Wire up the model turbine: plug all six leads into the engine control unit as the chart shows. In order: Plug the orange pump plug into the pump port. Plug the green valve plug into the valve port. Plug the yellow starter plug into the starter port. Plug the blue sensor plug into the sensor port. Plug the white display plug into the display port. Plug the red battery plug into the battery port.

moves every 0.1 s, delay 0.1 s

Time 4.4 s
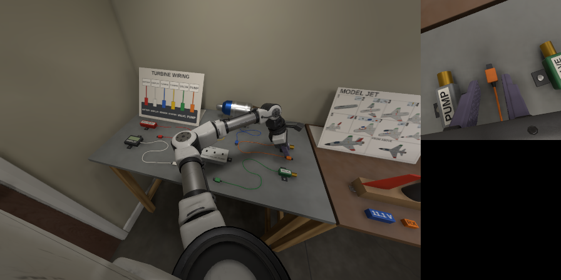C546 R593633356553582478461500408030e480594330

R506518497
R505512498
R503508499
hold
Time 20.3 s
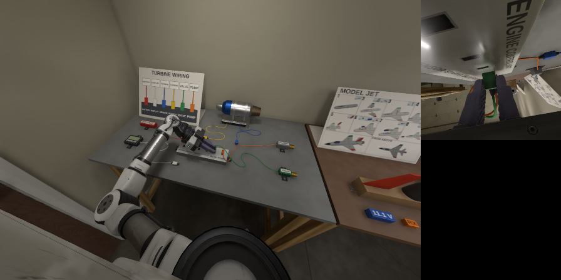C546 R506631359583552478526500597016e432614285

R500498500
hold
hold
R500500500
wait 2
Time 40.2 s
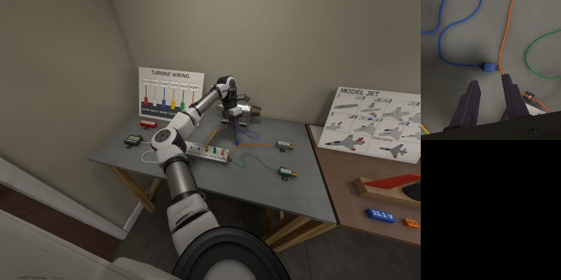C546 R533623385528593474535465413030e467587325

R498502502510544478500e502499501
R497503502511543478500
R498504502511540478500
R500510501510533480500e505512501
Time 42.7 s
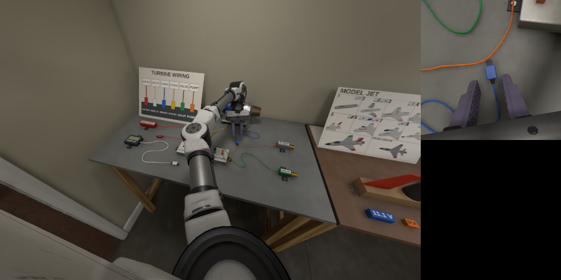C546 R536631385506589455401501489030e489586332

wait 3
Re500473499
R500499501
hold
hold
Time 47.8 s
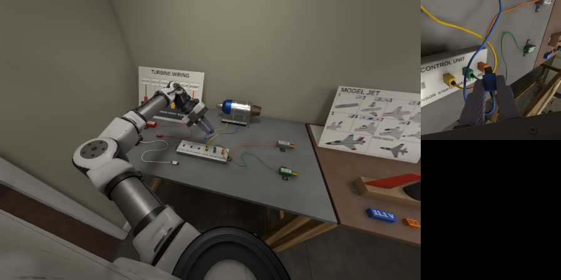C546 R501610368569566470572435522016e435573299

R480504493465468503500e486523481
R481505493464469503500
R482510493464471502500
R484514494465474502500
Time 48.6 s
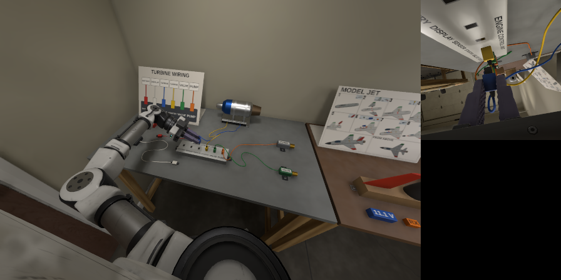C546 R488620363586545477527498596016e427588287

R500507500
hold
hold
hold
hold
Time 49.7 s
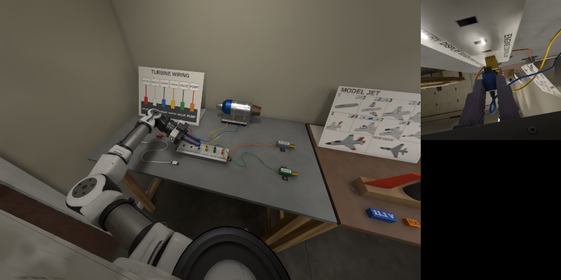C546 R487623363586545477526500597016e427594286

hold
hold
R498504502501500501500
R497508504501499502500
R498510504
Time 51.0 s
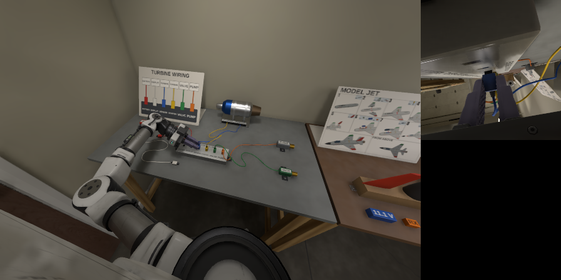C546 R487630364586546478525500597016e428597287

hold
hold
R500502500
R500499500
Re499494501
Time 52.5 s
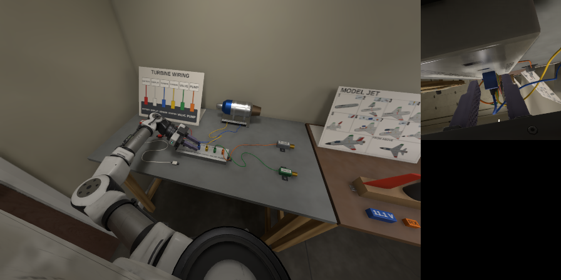C546 R486630364585547478525500597030e428596287

hold
R495498501
R490494503501500500500
R482487504504502499500
R477480504508505499500
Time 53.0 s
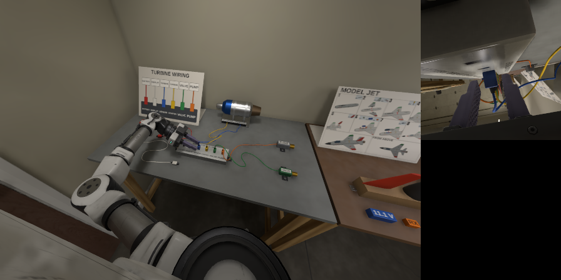C546 R485629365585547478525500597030e428595287

R477471502518510499500
R481465498528516498500e496484496
R482469495534521497500
R480477494537524496500
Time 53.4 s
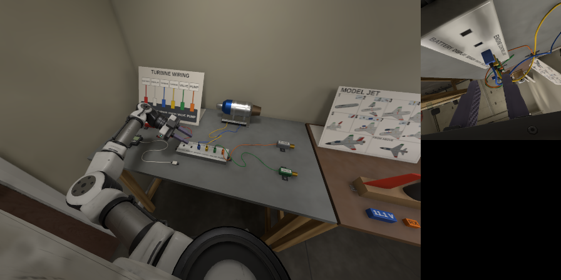C546 R476618365583551478538476589030e427591287

R479485493539525496500e497503495
R479490492539526496500e496501493
R479492492538528497500
R478494493537529497500e498500496
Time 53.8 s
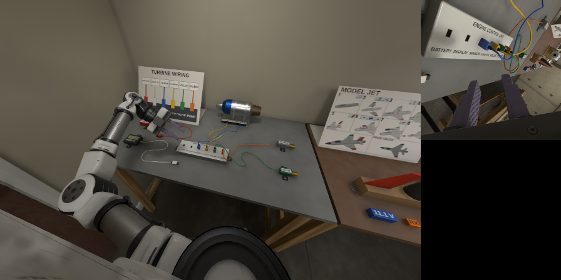C546 R467610362578559480561435546030e426590284

R478495493537530497500e496493493
R478496492536531498500e494483489
R479496491535532498500e494480489
R479497492534533498500e494480490
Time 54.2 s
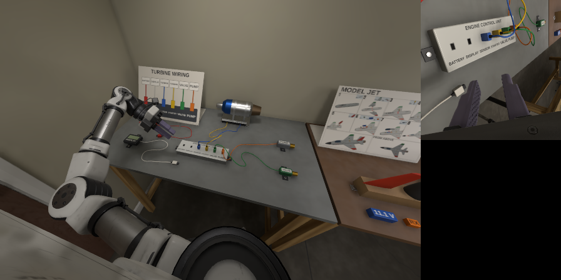C546 R458607359572567481563426479030e424587281

R479498492534534498500
R479499492533535498500
R479501492532536498500
R480502492531536498500
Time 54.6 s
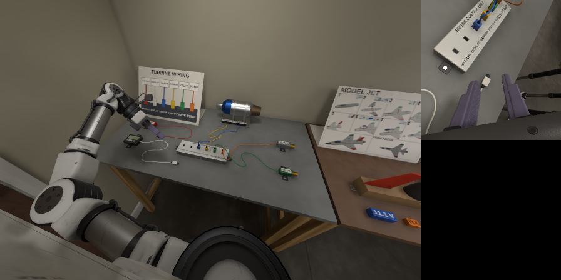C546 R449607356565574483536450422030e422584278

R483505491530536498500
R487508491528534499500
R497517492520526500500
R506523493512516500500
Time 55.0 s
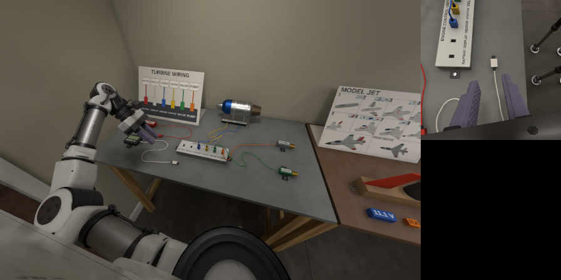C546 R442609352558580485489489401030e421589275

R510522495505507500500
R508514497
R504506499500500500500e491448484
hold
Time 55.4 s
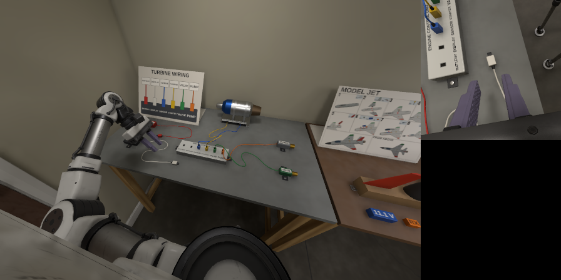C546 R445617350556582485474500403030e421596272

hold
R500501500
hold
hold
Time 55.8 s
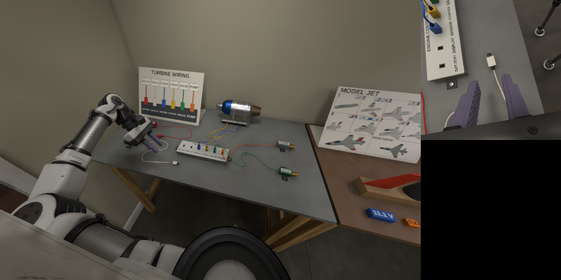C546 R445618350556582485474500403030e419583268

hold
R502503500
R504506499
R507511498
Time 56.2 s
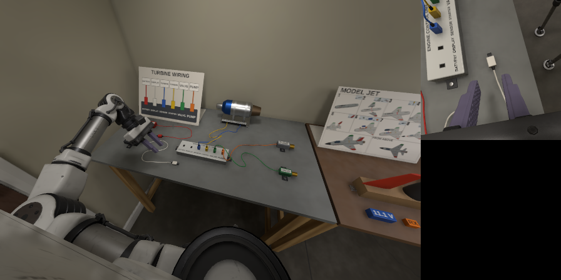C546 R445618350556582485475500403030e419583268

R510516497
R514522496500499500500e497496491
R516524495500498500500
R517525495
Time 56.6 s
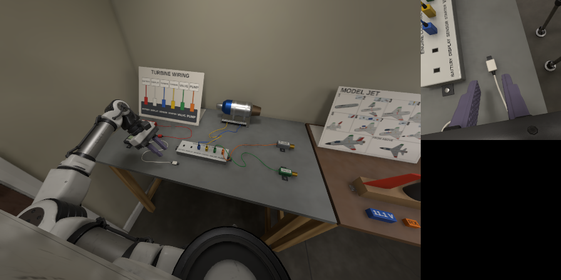C546 R450624349556582486475500403030e418584266

R516526495
R513525496e500513497
R510520497e500509497
R507514499e500504498
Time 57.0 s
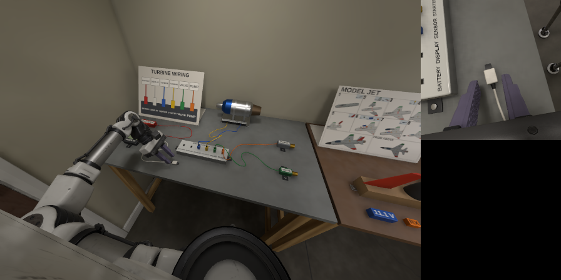C546 R456635347556582486476500403030e418589264

R504510499e500504499
R501504500
hold
hold
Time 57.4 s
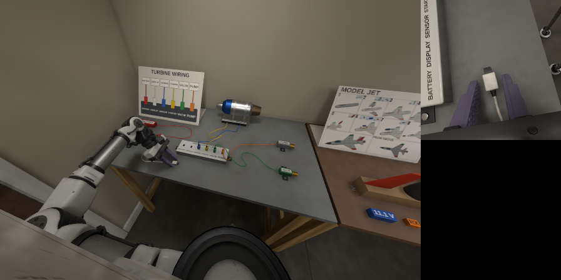C546 R458639346556582486476500403030e418590263

R500500500500500500470
hold
hold
hold
hold
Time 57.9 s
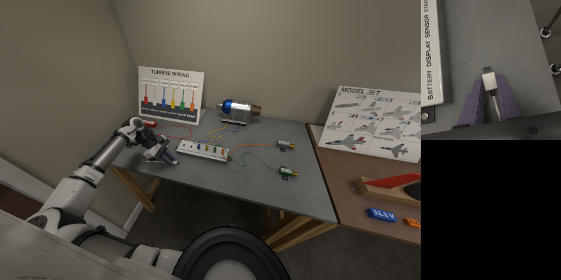C546 R458639346556582486476500403016e418590263

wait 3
R500494500
R500487500500499500500
R500474501497495500500
R501464502492490500500
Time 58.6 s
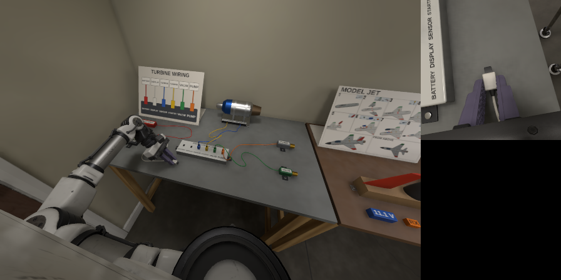C546 R458636346556582487477500403016e418589263

R504455504486482501500
R506452505480474501500e503459509
R509459508474468502500
R510470510470463502500
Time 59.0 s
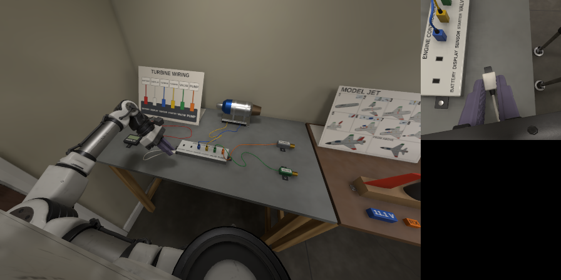C546 R459619348558580486501481402016e418578265

R511482511467462502500e507475513
R511489511466462503500e508475513
R511493511465462504500e507485514
R512496512465462504500e505498513
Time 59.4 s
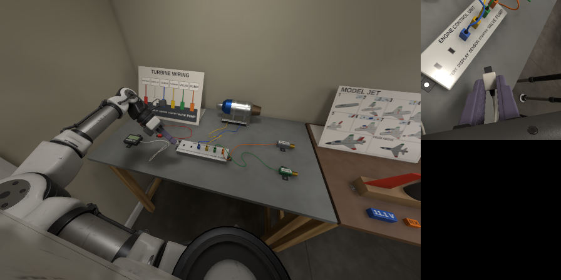C546 R464610352564575483549443434016e421566271

R512498512464463504500e504506514
R512500512463465504500e504510514
R511501512463465504500e503514515
R511502512462466505500e503517512
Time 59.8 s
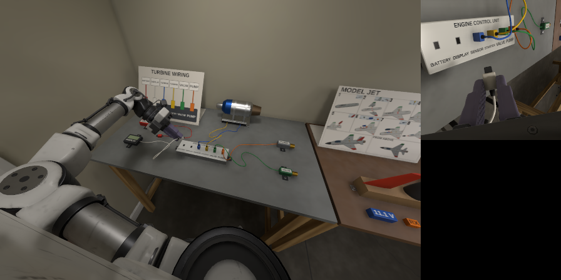C546 R468608357570569482571429502016e423567277

R512504511461467505500e504515514
R512506511461467505500e504516514
R511511511461468505500e504517513
R510516511462471505500e505523513
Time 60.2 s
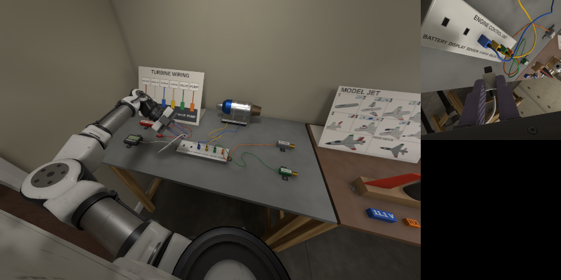C546 R473610362575563480557454568016e425573283

R509522509468476504500e504521511
R506526506476483503500e503520507
R503522503487490502500
R501518501
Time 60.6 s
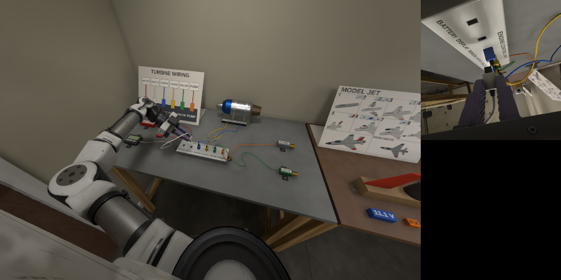C546 R477619366579557479529496596016e427581287

R500508500e500512500
hold
hold
hold
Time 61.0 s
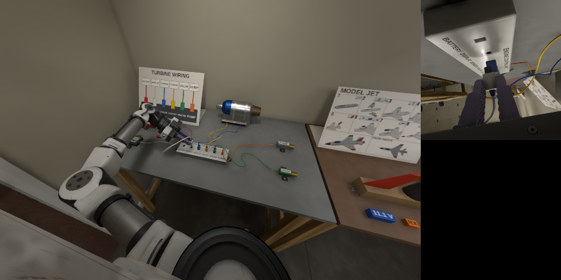C546 R477624366579557479525500597016e427587287

hold
R498504502
R497507503
R498509503499500500500
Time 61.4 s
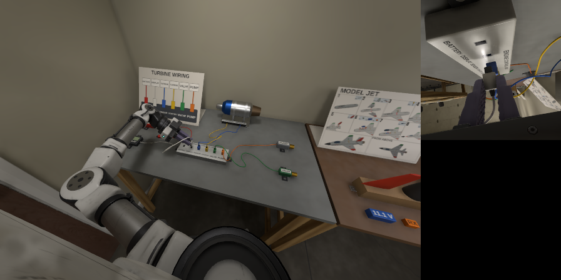C546 R477625366579557479525500597016e427587287

R500508502
R500508500
R500507500
R500507500
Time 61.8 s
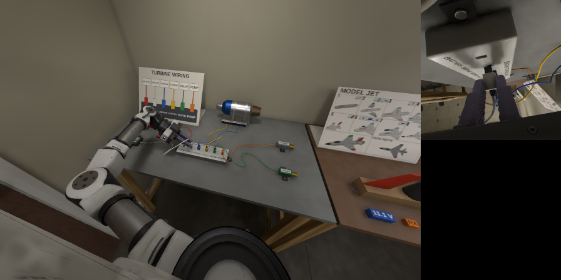C546 R476629367579557479525500597016e428589288

R500508500
R500509500
R500510500
hold
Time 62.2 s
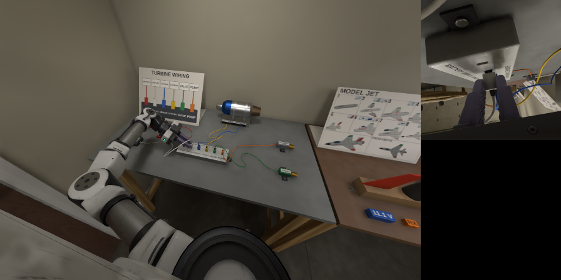C546 R476630367580556479525500597016e428591289

hold
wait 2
R500502500
R500499500
R500498500
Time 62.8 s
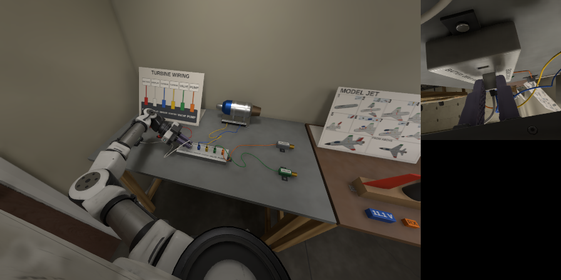C546 R476631367580557479526500597016e428591289

hold
hold
R500500500
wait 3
R500500500500500500514
hold
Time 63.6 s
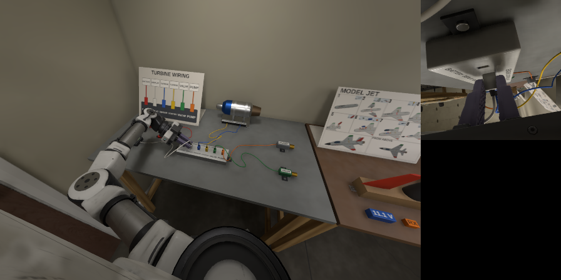C546 R476631367579557479525500597016e428591288

hold
hold
hold
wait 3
R495496501
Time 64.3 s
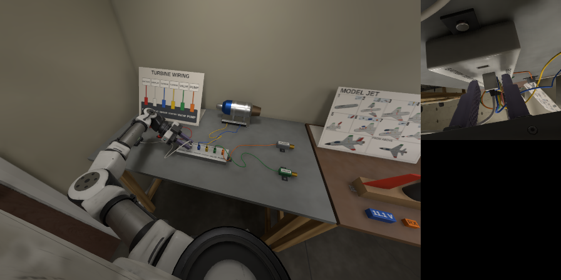C546 R476631367579557479525500597030e428591288

R490491503
R483483505501500502500
R478476507501500506500
R477467510502499514500
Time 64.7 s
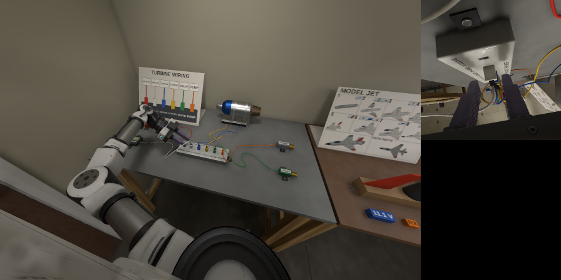C546 R471626368578559479525500597030e428589289

R479463512502499522500e506450506
R479469514504499529500e509445507
R476480517505498534500e513448508
R473490519505498536500e516455508
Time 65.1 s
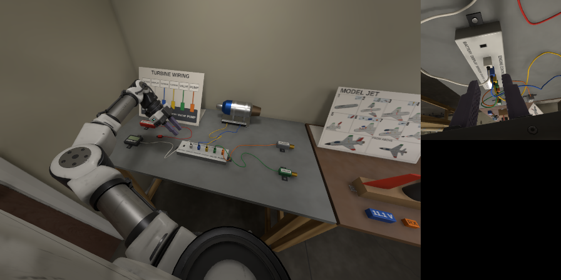C546 R462613374554582483523504597030e430571292

R472495520506498536500e517461508
R471500520507498536500e517466507
R471503520507497536500e515478508
R471506520507497536500e512490510
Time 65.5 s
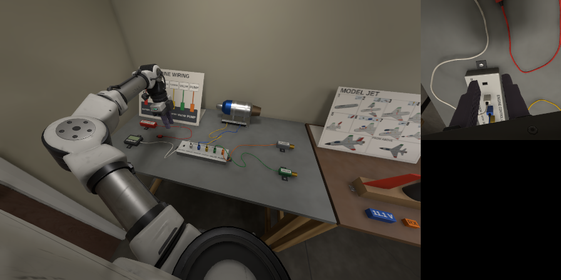C546 R450610382507599492517506598030e437554295

R472512520508498536500e508502511
R475522518508498534500e507507512
R478532515507498530500e508509513
R483537512506499522500e507511513
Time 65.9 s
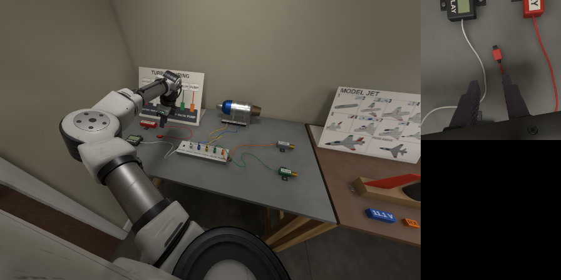C546 R439617390459591502510503599030e441553300

R487536507504500514500e504514511
R491528503502500507500e501512506
R494518501
R497509500
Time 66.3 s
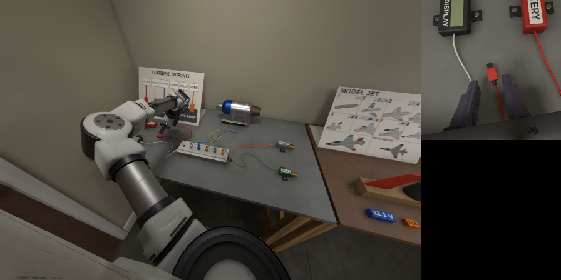C546 R434629392443582505509500600030e443558304

hold
hold
hold
R499503500500499500500
R498505501500498500500
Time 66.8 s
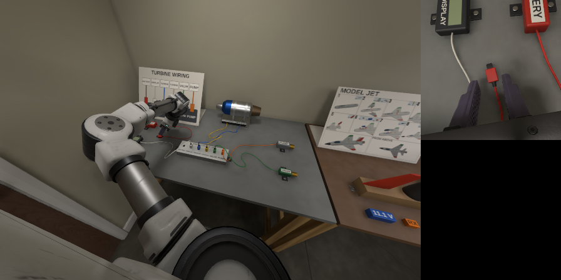C546 R433630392443582505509500600030e443559304

R496510502500497500500
R494514502500496500500
R493518501
R494517501
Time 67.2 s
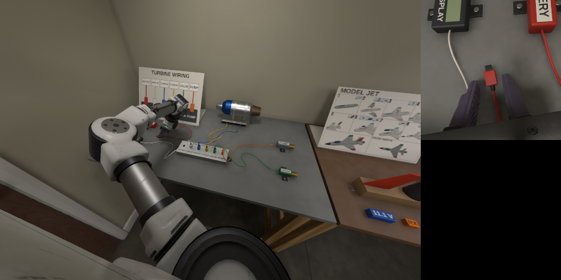C546 R431635393443582503505500600030e444562306

R496513500
R497507500500500500500
R498503500
hold
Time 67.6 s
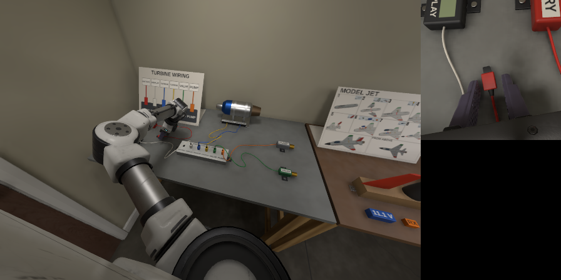C546 R430639393443582503505500600030e443566307

R498503500500500500470
hold
hold
hold
hold
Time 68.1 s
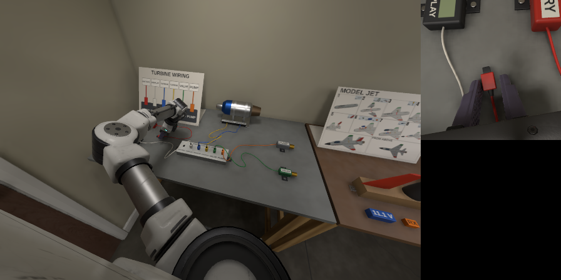C546 R430639393443582503505499600018e443566307

R499503499
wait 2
R499498499
R499490499499500499500e501492499
R501476499499500497500e500486496
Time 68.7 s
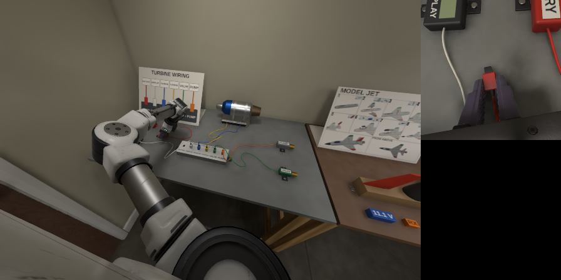C546 R429639393443582503505500600016e443566306

R503463498498500495500e500480493
R507453495497501489500e498478490
R511448492496501483500e496479487
R518454488494502476500e494487487
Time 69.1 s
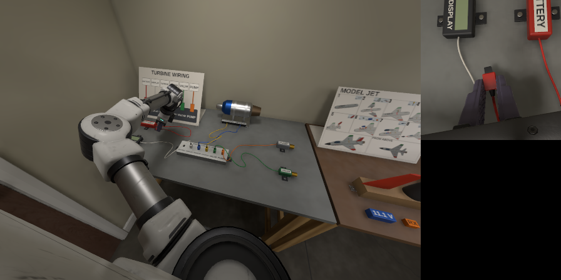C546 R432622392453588501506502600016e443558304

R525464484493502470500e492496489
R530478481493503466500e489506491
R532487479493503464500
R533495478493504463500
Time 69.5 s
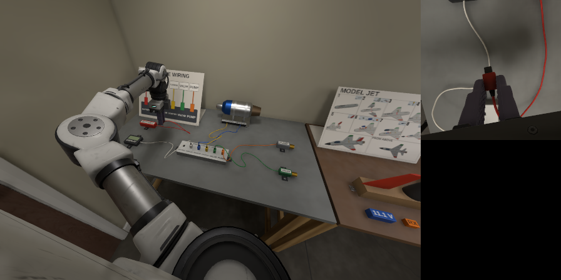C546 R442609385493600493512507599016e439555299

R533499478493504462500
R533503479494503462500e486534492
R533505479495503462500e486538491
R531511480496502464500e486545488
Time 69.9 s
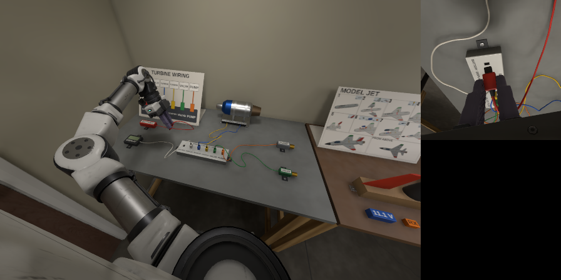C546 R456609376544589485521507598016e433567295

R529518481496502466500e489550489
R522526485497502473500
R515530490498501481500
R508525496499500490500
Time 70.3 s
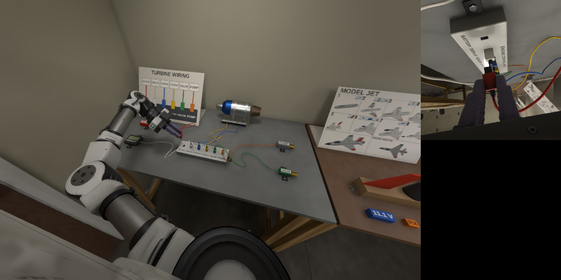C546 R466617369576562480525501597016e429585291

R503517499
R501509500
hold
hold
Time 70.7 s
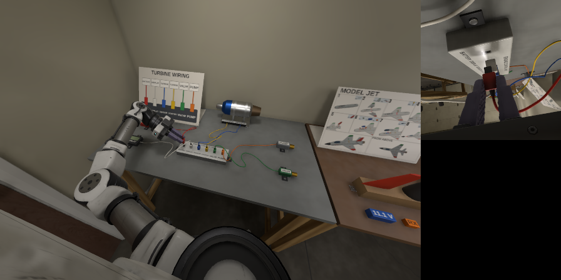C546 R468624369580557479525500597016e429593290

hold
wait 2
R498504501
R497508503
R498510503
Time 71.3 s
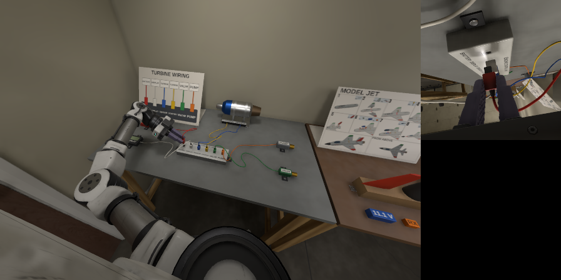C546 R467624369579557479525500597016e429593290

R499509501
R500508500
R500508500
R500507500
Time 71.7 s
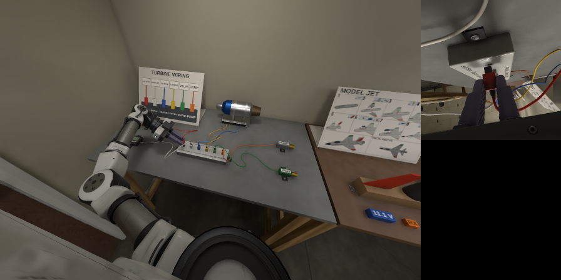C546 R467628369579557479525500597016e430595291

R499508500
R499509500e500500501
R499510500
R500509500
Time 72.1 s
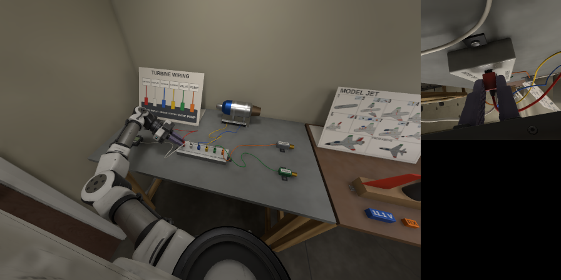C546 R467630370580556479525500597016e430596291

hold
hold
R499502500
R499499500
R499498500
